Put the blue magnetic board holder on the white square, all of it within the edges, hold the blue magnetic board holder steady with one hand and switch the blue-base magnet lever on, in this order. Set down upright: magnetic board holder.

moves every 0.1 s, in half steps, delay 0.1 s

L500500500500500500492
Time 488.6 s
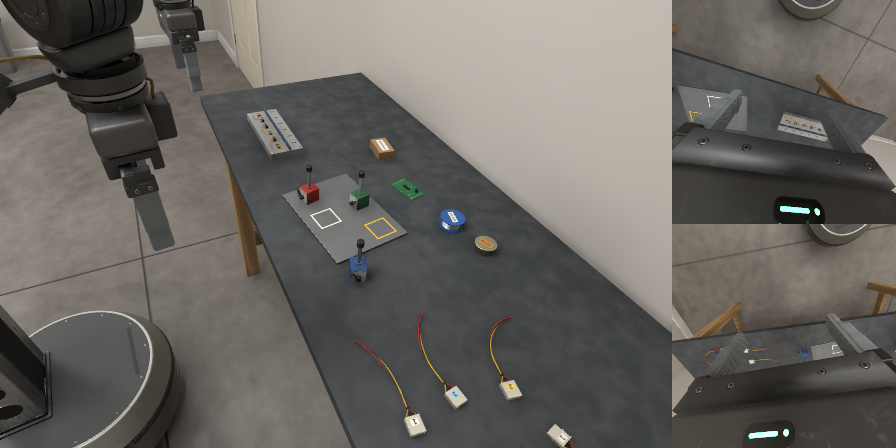C543 R453578333500600500451500587110e403498296 L431588445500600500451500587110e368504465

R504496498501504497500 L502500499499496498500
R512492497506508493495 L504502498498488496480
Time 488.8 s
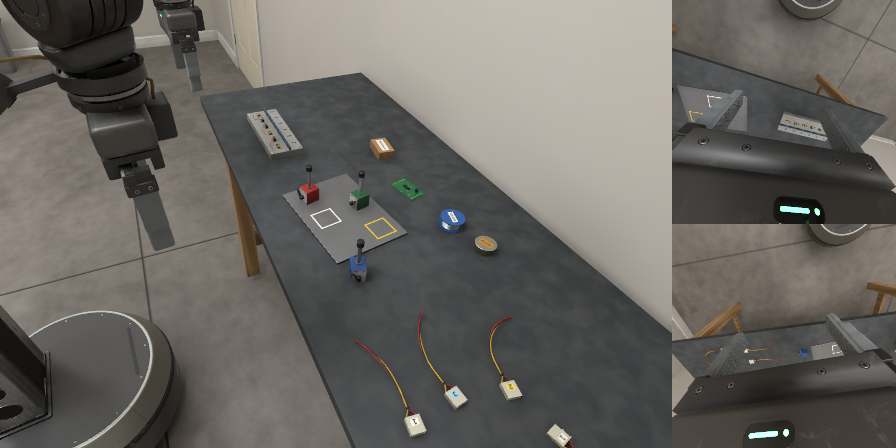C543 R453578333500600500452500588110e403498296 L431588444500600500451500587102e368504465

R523490492509514487500 L505504498498478495500
R531492486513522481497 L509504496498470490484
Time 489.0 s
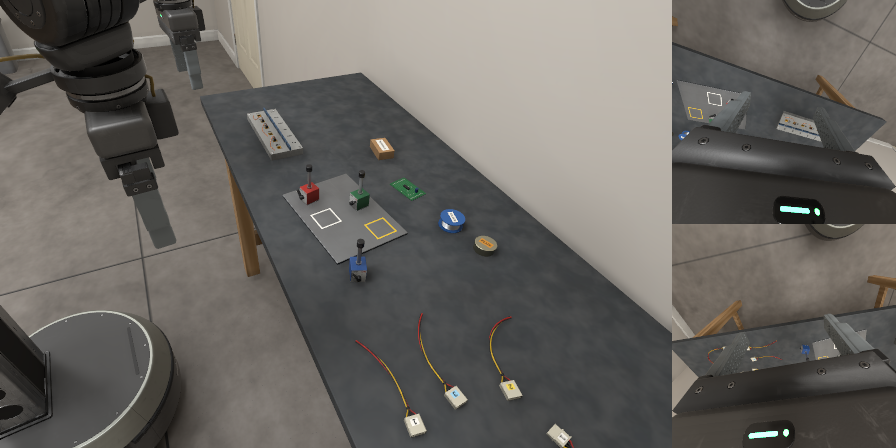C543 R455577332503600503455499589105e402499295 L432589444502600499447502584088e368504466

R538498483516526477500 L512504492497464488500
R539506480519526478497 L512506492495464489484
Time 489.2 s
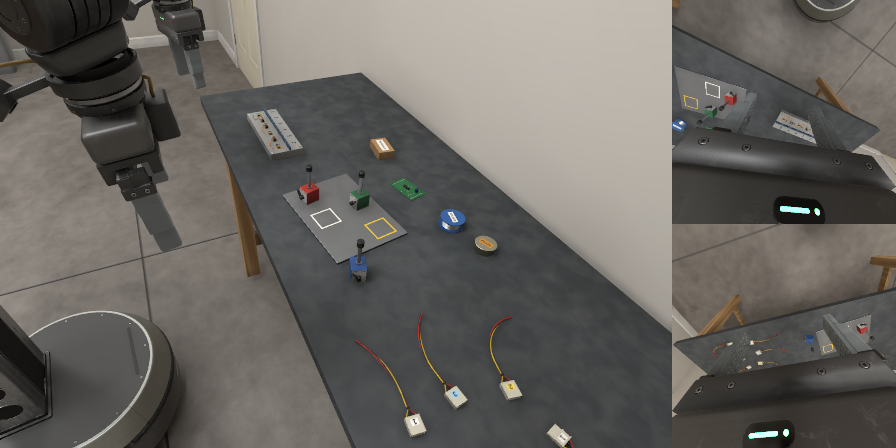C543 R459576331511599507463497593102e401501291 L433589444506600499437505578072e368505468

R541514479521524479500 L512506492493464490500
R541520479521526479497 L513506494493464490484
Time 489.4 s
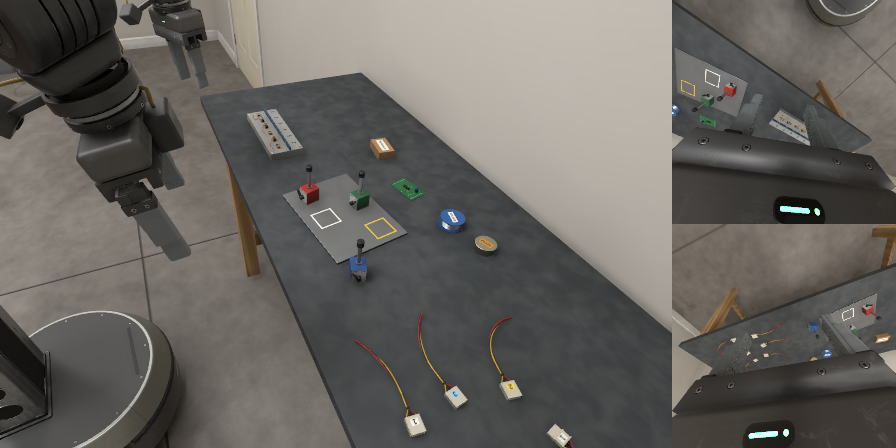C543 R464578328521597515473491596099e399510281 L435590443511599497425510566058e368506471

R541526479521526479500 L513506494493464490500
R541530479522526481500 L513506494491464489484
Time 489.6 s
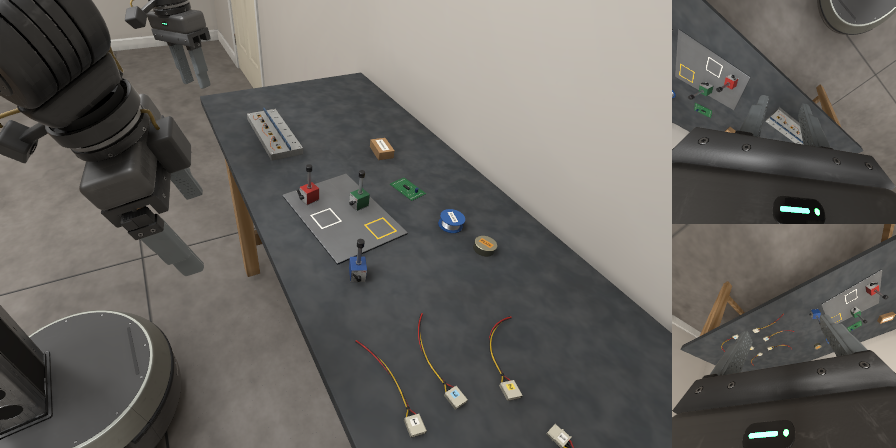C543 R468581326530593520482485597096e398518275 L436591442515599497418514555043e369507473

R543532478525524482500 L513504494491464489500
R545536478525524482495 L513506494489464490491
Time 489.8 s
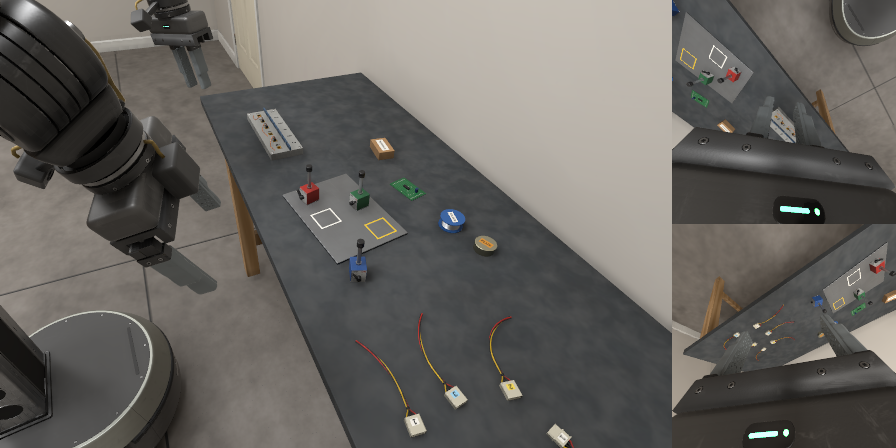C543 R472583324536590523488480597096e398523273 L437591442518598496413518546028e369507475

R547540479523524483500e495596465 L513506494490464492500
R551544481526526484497e487566475 L513506494489464490500
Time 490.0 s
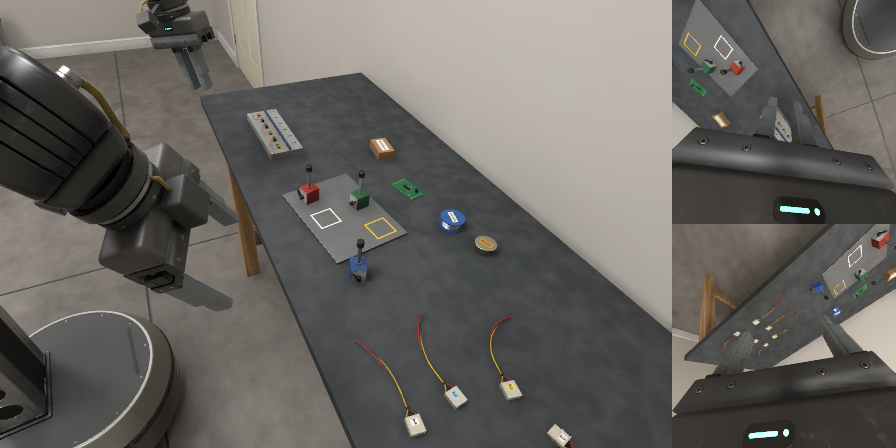C543 R476587322543586528494471596091e397534268 L438592441522597494409523533020e370509477

R552544485526526486500 L513506494489464490500
R552546485526524486496 L511504495487466491500
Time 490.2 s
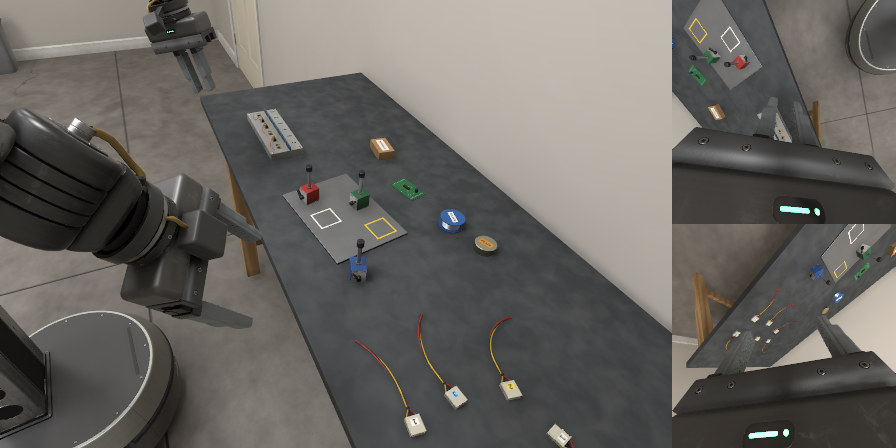C543 R482592320551580532501462593088e396542265 L440592440526596494406527520020e370510479

R557550485526524486500 L511504495485466491500
R561552485527526488496 L513506494485466491500
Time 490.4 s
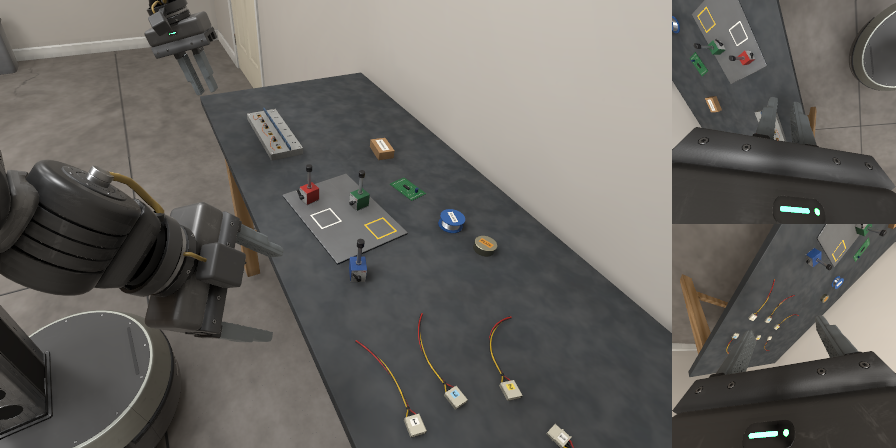C543 R488597319557574535507454588084e395544264 L441593440530595493405531507020e371511480

R568556491528526489500 L513506494485466491500
R573558497526526490496 L513506494485466491500
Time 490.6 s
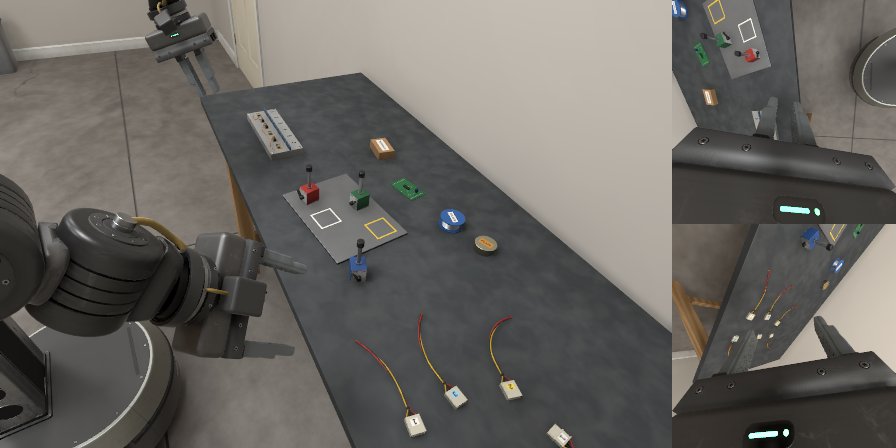C543 R495603318563569536513444582080e395547263 L442593439534594492406534493020e371513482

R579558504525528491500 L513506494483466492500
R585558512521530493495 L513504494483466492500
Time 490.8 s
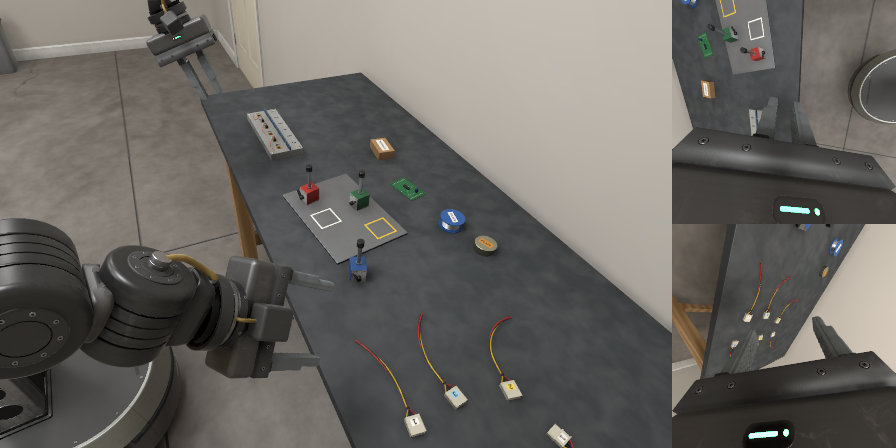C543 R505610318570562536520435573076e401555265 L444594438539592491410536476020e372516485

R590556525518532496500 L511504495481468493500
R593550537513532501495 L513504494481468491500
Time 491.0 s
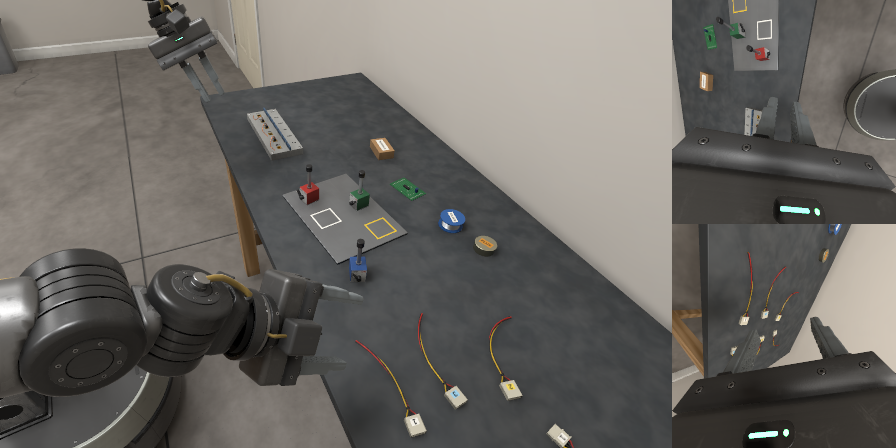C543 R512615319573559533525431568071e404558267 L445594438542590490413536466020e372517486

R590540547507530506500 L513506494481468491500
R586532558501530508495 L513506494481468491500
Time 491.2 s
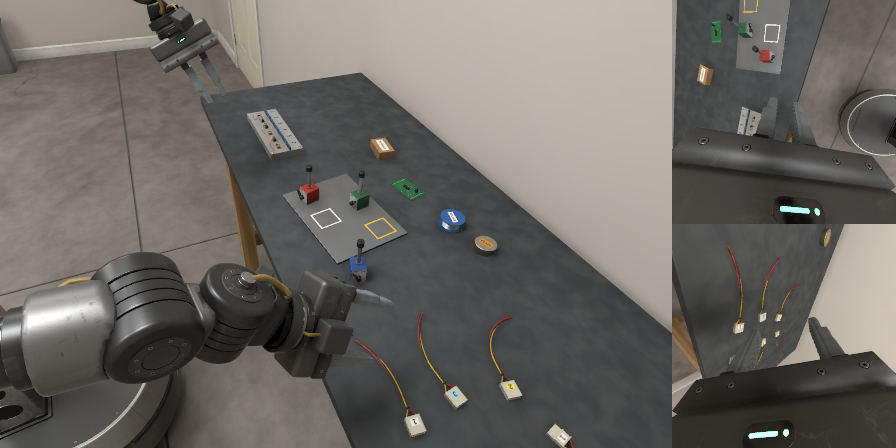C543 R522620324576559528533428561066e412568273 L446595437546588489419536453020e373519487

R578520570497532512500 L511504495479468492500
R568508577490532518495 L511504495477468493500
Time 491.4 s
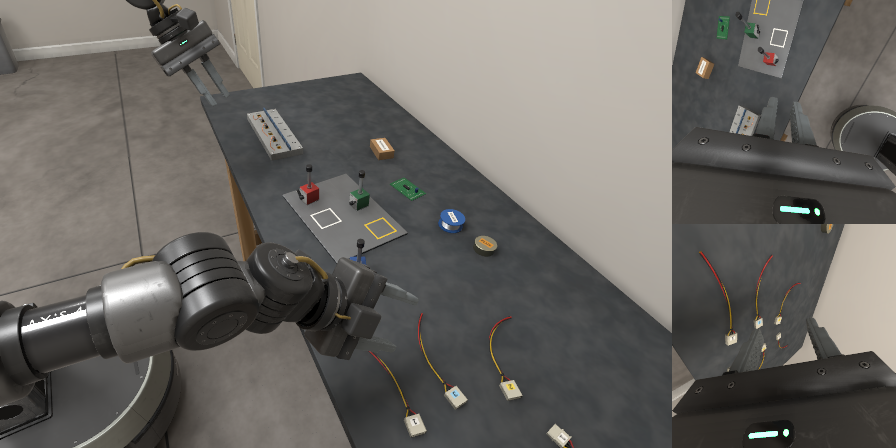C543 R530623330577561520542429557061e421576281 L448595436549586488426534442020e374521489

R555494583488530523500e594504640 L511504495477470493500
R542484582487528525500 L511506495478470495500
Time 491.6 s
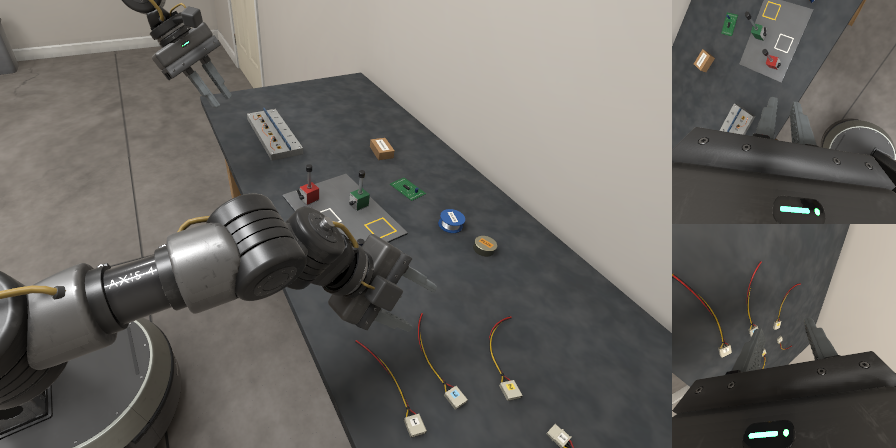C543 R537623339574567510553434554056e431581294 L449596435553584487435531431020e374523490

R527474580486526526500 L511504495477470493500
R515472577486526528500 L510502493477470493500
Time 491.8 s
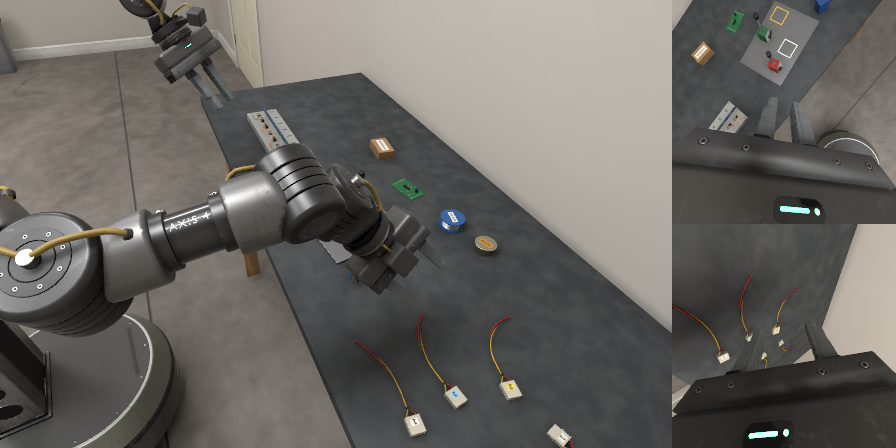C543 R542621347568574500563442551056e440579310 L450597435556582486443526422020e375525491

R503470569491524528500 L511502495477474493500
R494468560493522527500 L509504496478476495500
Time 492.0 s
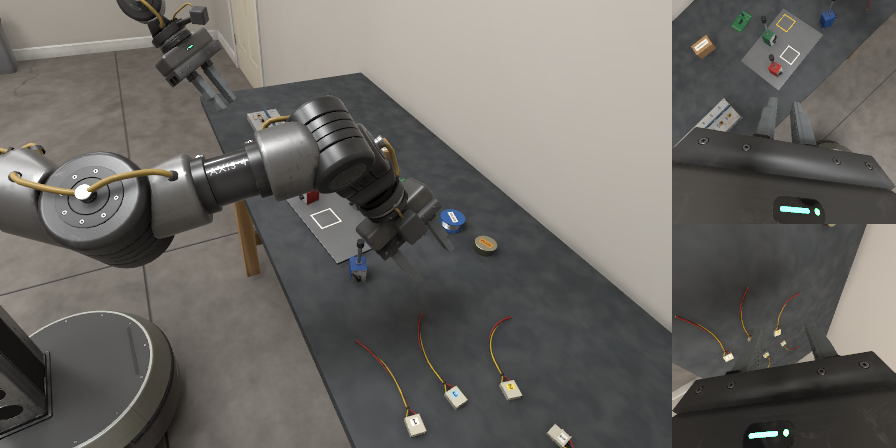C543 R543618356560580491573451548056e447573327 L452597434560579486453520414020e375528493

R486466552495520527500e508416644 L508504494478476495500
R475462551499522527500e495410630 L510504493478476495500
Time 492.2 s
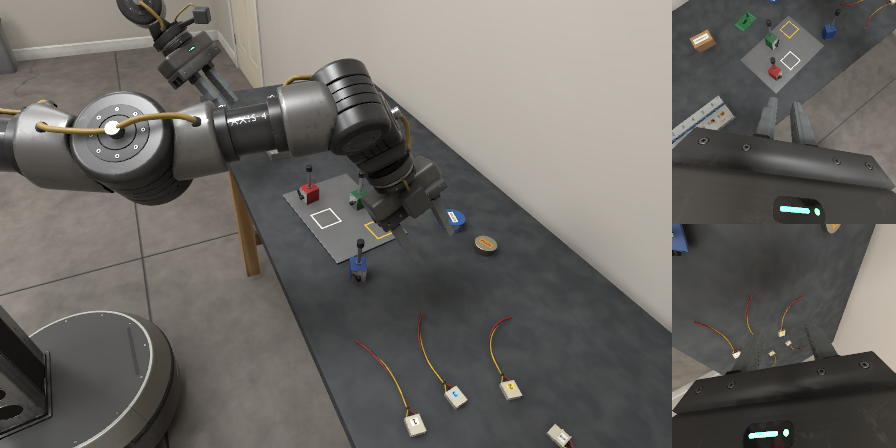C543 R543613363549586484582461542056e450560350 L453597434563576485463512408020e376531494

R461468549501522530500e487426592 L510504493475474494500
R448470545504522533500e490452551 L510504493473474495500
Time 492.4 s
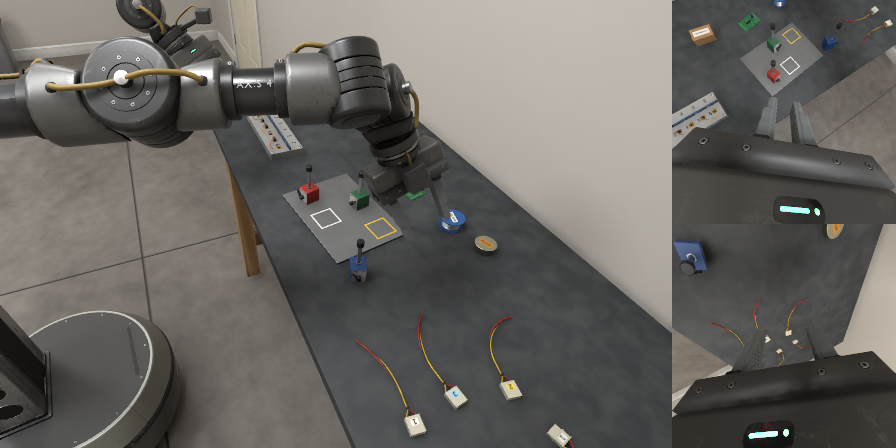C543 R540610367542589482587467536056e450556356 L454598433565574484469507405020e376532495

R441474540509524533500e495480518 L510504493473474495500
R441470529512524532500e496484500 L512504492473474495500
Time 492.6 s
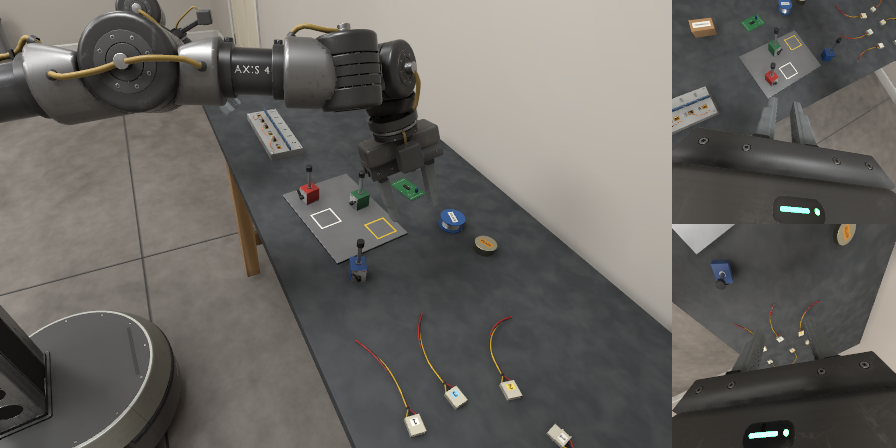C543 R533605373526595481594479526056e448549362 L455598432569571483481495402020e377537496

R439472521515522528500e500486491 L514504492471474494500
R436474514516522526500e500484480 L513504494471476494500
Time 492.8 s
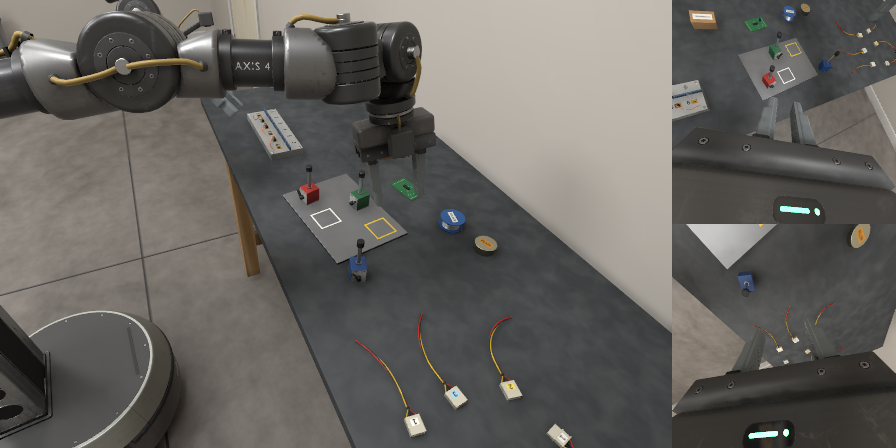C543 R527602375515598484598488518056e448547362 L457599431572567483491485402020e378540497

R441478509517520523500e502488475 L511502495472478495500
R454484505513516518500e503500477 L506502495476482496500
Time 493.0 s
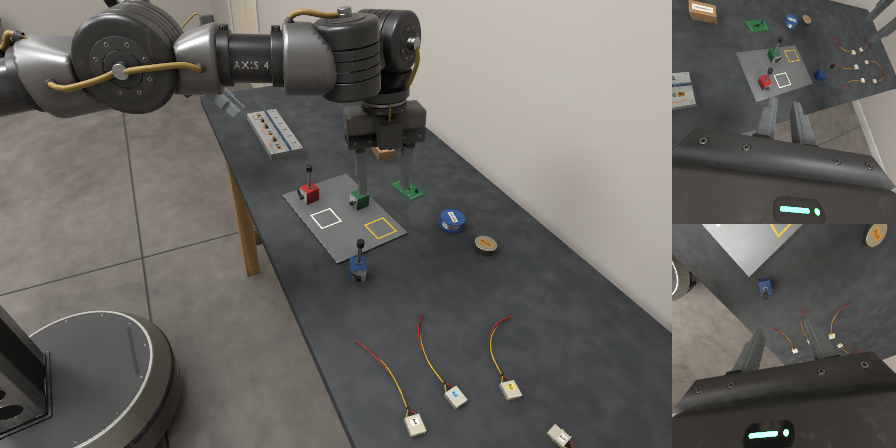C543 R522600376508599488599494512056e448546361 L458599431574565482496478403020e378542497

R471492500508510512500e502506481 L505500496483488497500
R486500498 L504502498491494500500
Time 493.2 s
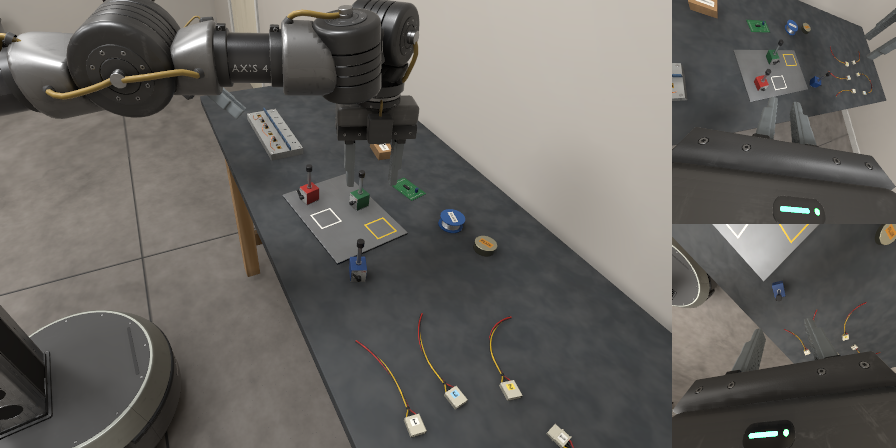C543 R518598377502600492600499507056e448546358 L458599431576562482502469405020e378544498

R496500500503502501500 L503500501497498499500
hold
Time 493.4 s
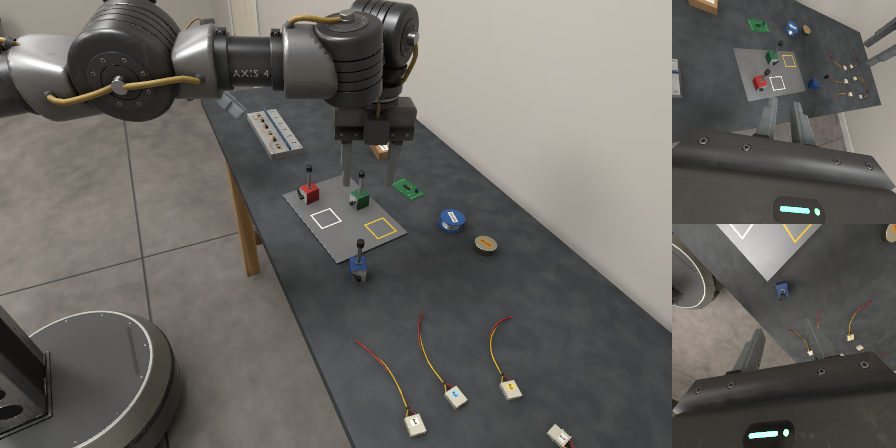C543 R517599377500600493600500506056e448546357 L459599431576562481504467406020e378546499

hold
hold
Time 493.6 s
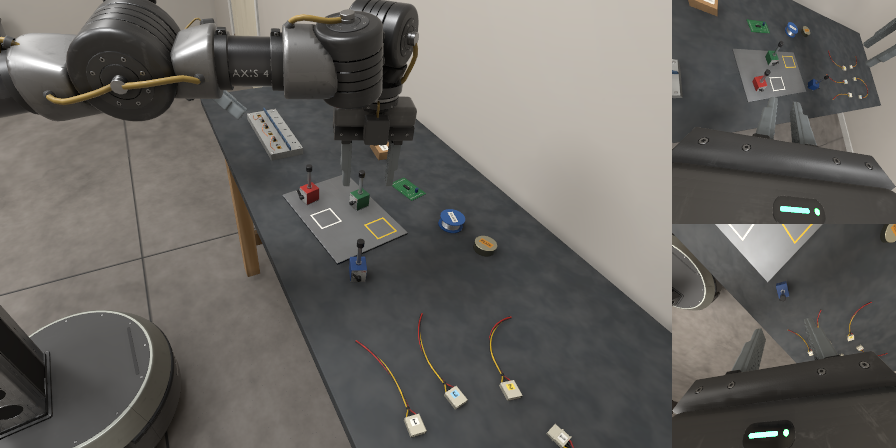C543 R517598377501600493600500505056e448546357 L459599431577562481503467406020e378546499

hold
R499506498 L500504500
R499518498e500520500 L500516500e501514497
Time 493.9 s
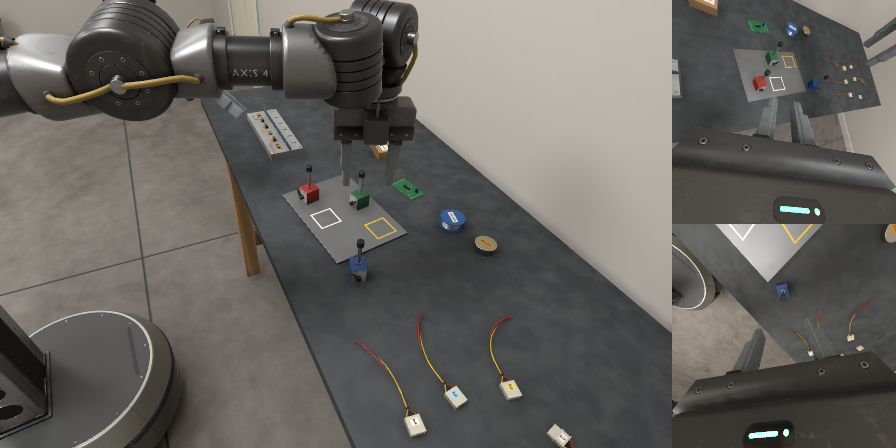C543 R517598377501600493600500505056e448546357 L459599431577562481503467406020e378546499

R500534500e500538500 L499534498e501532497
R501548502e501548502 L500548500e502546499
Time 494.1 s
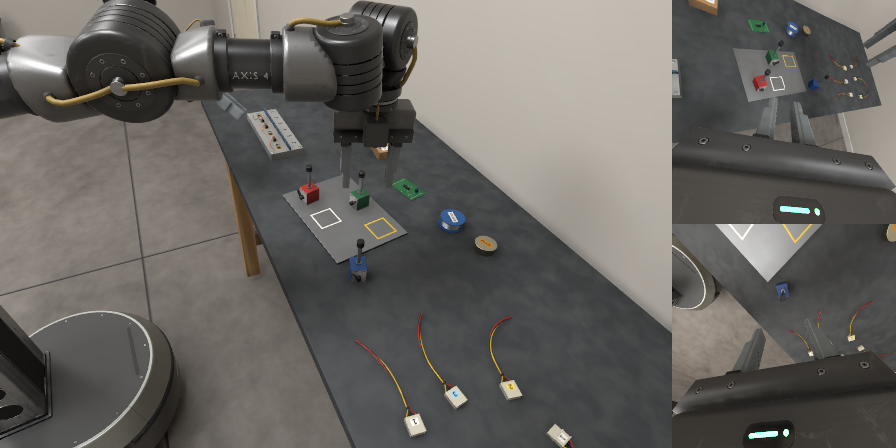C543 R517600376501600493600500505056e448547357 L459601431577562481503467406020e378547499

R501550502e501544502 L500550500e500546500
R500550500e500544500 L500550500e500548500
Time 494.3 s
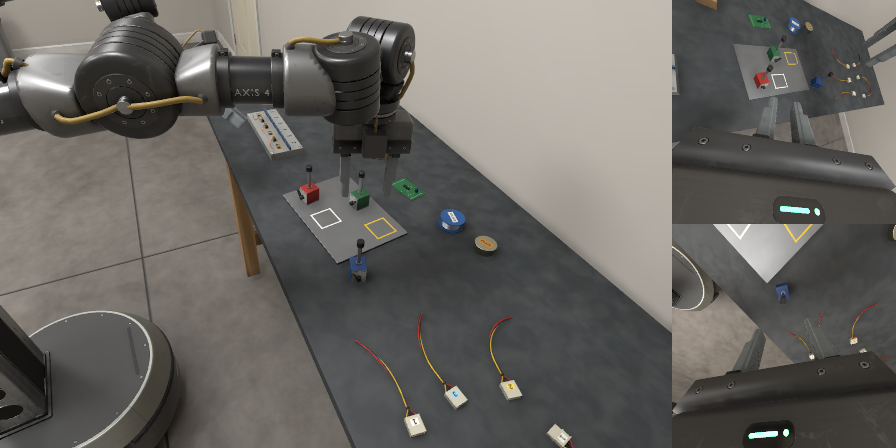C543 R517607377501600493600500505056e448555357 L459607430577562481503467406020e378554499

R497546499e500546500 L498548501e500548500
R497544499e500546500 L498546501e500546500
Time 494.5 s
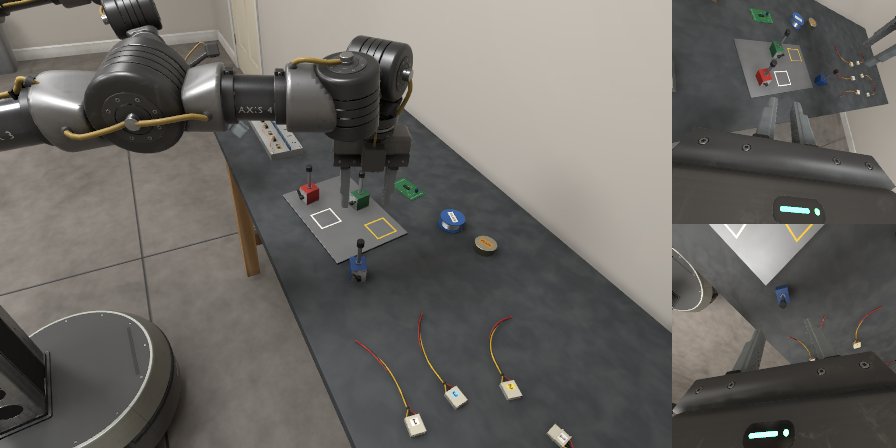C543 R517611377501600493600500505056e448557357 L459611430577562481503467406020e378557499

R500540500e500544500 L500542500e500542500
R500532500e499538503 L500532500e499536498
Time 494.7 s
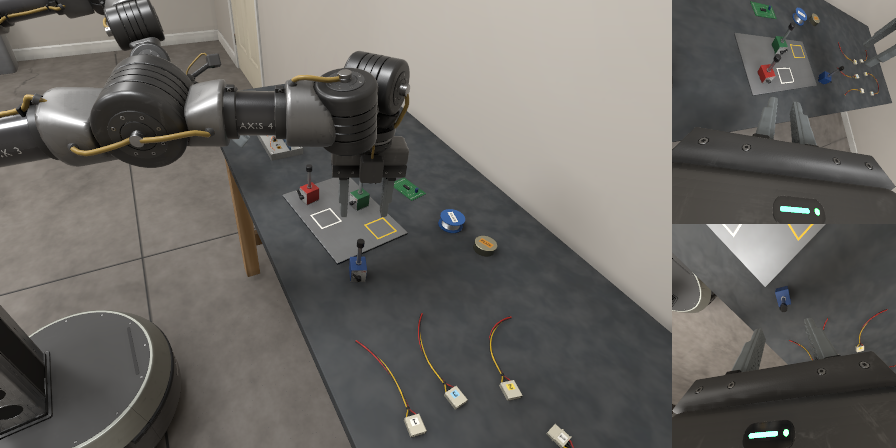C543 R517617376501600493600500505056e448564357 L459617430577562481503467406020e378564499

R501516502e499524503 L500516500e499522498
hold
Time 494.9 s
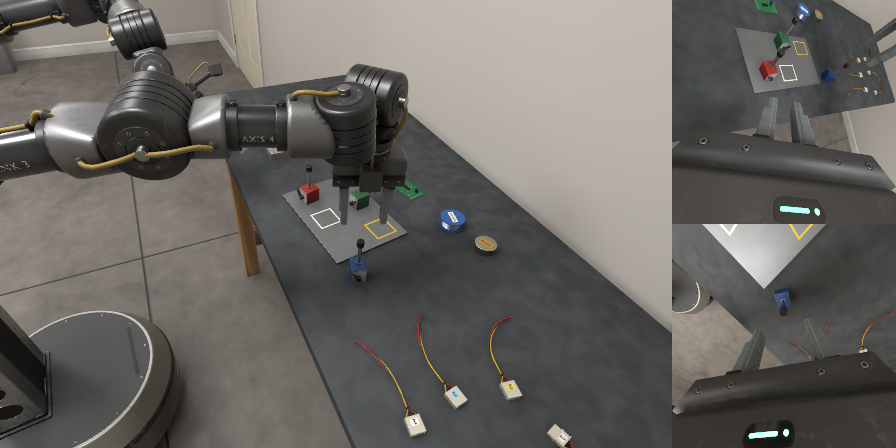C543 R517619376501600493600500505056e448566357 L459620430577562481503467406020e378566499

hold
R497500499
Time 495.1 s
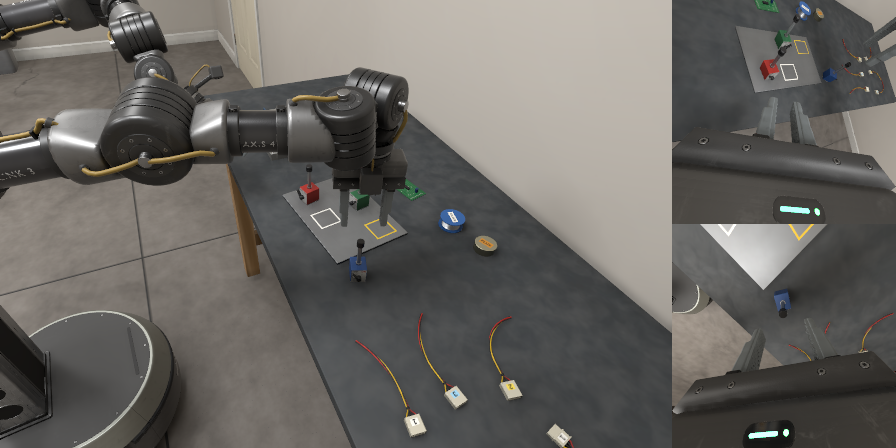C543 R517620377501600493600500505056e448567357 L459621430577562481503467406020e378567498

hold
R500504500 L500502500
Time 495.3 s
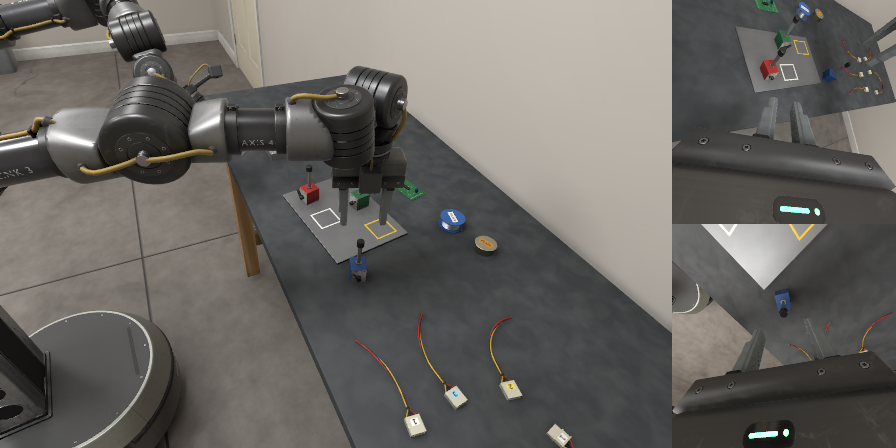C543 R517619377501600493600500506056e448567357 L459620430577562481503467406020e378566498

R500518500e503518503
R498540501e506544499
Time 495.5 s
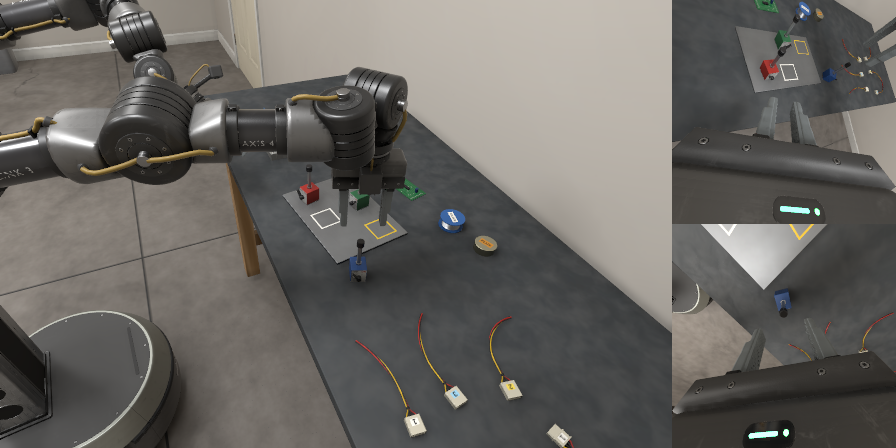C543 R517620377501600493600500505056e448567357 L459621430577562481503467406020e378566498

R501572502e509576500
R501598502e506592504
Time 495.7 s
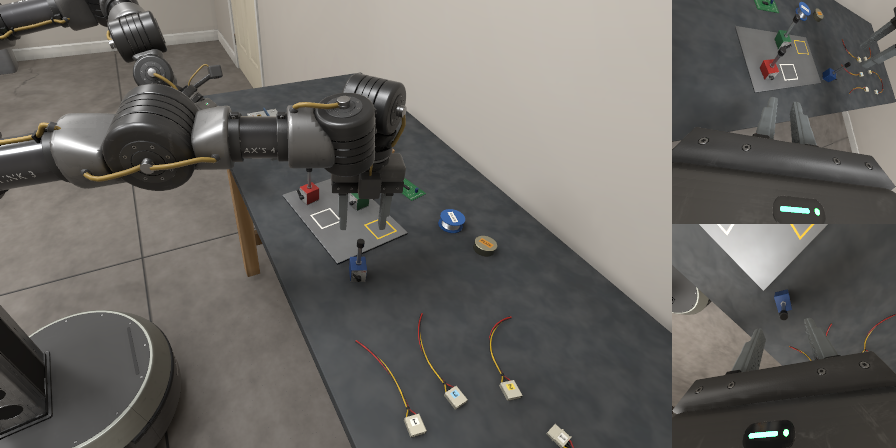C543 R517623377501600493600500505056e449571357 L459620430577562481503467406020e378566499

R501604502499500503500e500580504
R501594502
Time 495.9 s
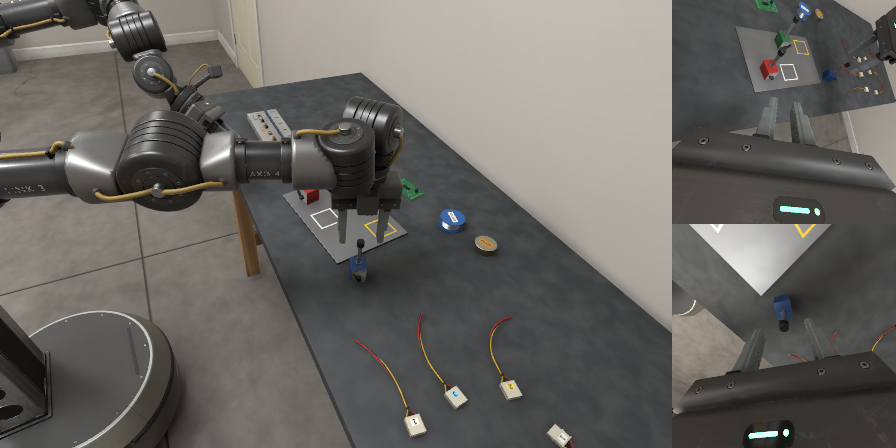C543 R517636377500600493600500505056e449584358 L459621430577562481503467406020e378566499

R498570501
R498544501
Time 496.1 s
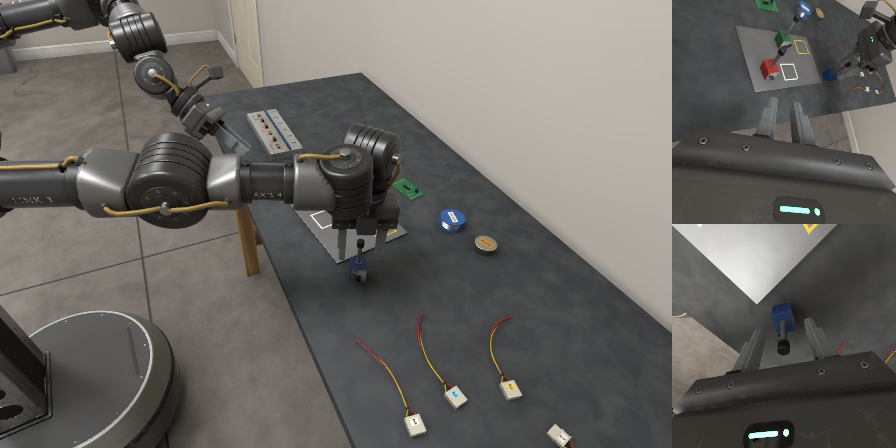C543 R517644377499600493600501505056e449588358 L459621430577562481503467406020e378567499

R500524500
hold
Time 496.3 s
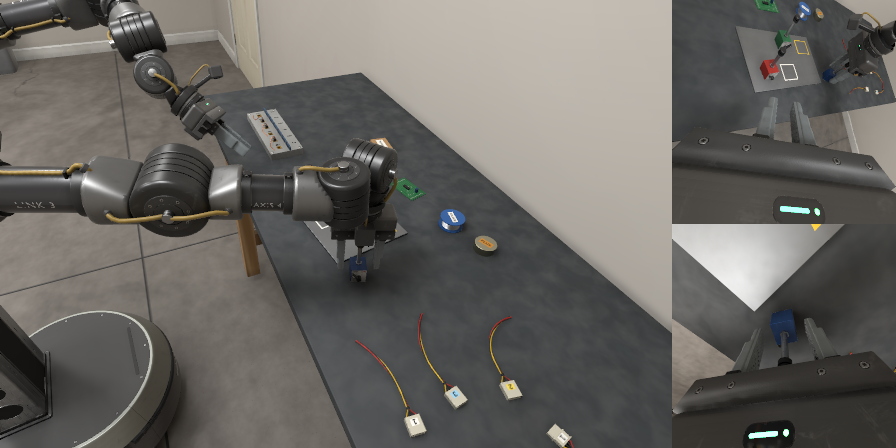C543 R517649377499600493600501505056e449591358 L459621430577562481503467406020e378566499

hold
R500498500499500498464
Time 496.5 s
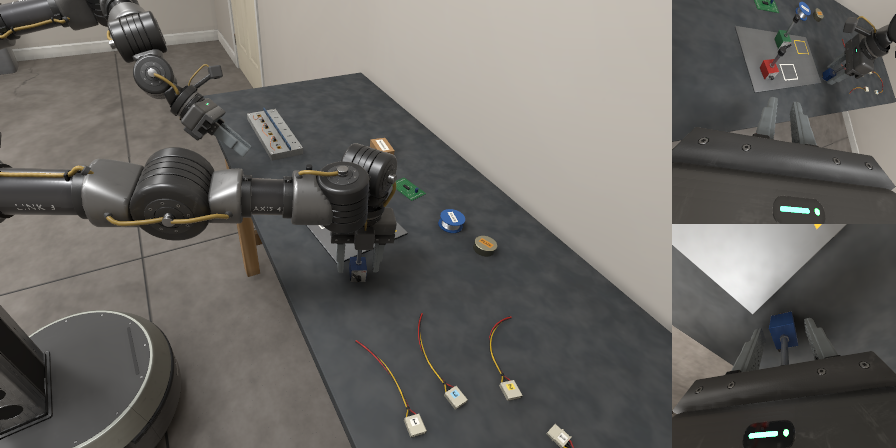C543 R517650377499600493600501506056e449592358 L459621430577562481503467406020e378566499

hold
R499500498500500500500
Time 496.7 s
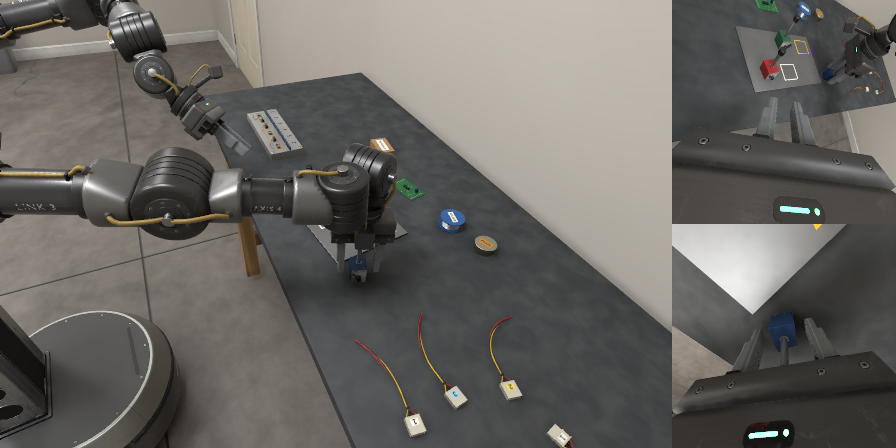C543 R517650377500600493600500505056e449592358 L459621430577562481503467406020e378566499

hold
hold
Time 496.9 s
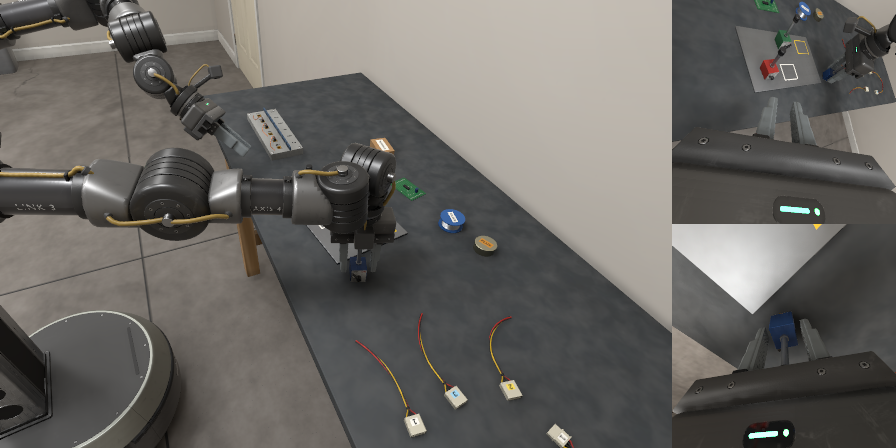C543 R517650377500600493600500506037e449592358 L459621430577562481503467406020e378566499

hold
hold
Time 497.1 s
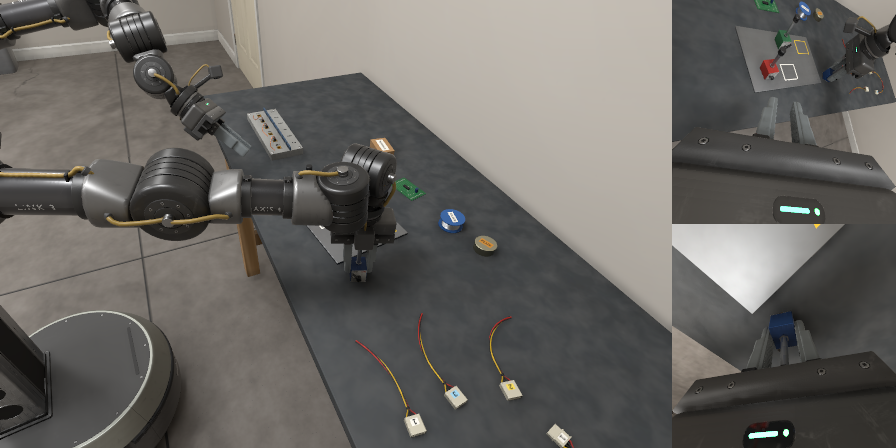C543 R517650377500600493600500505029e449592358 L459621430577562481503467406020e378566499

hold
R498480505 L502502499493496499500
R495464513500504500500 L504506498486490498500
R490462526500518500500 L505508498479486497500
